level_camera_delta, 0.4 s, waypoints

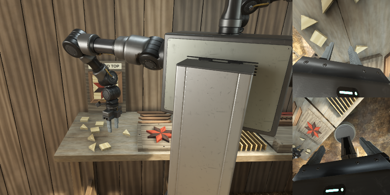R 368 201 924, 0 100 0, 89 0 -47, 110. L -174 579 1052, 1 100 0, 52 0 86, 46. Base. Camera 654, 1 35 94, 100 -2 0

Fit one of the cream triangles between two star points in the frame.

R500500500 L390513498501560500500 B500500500
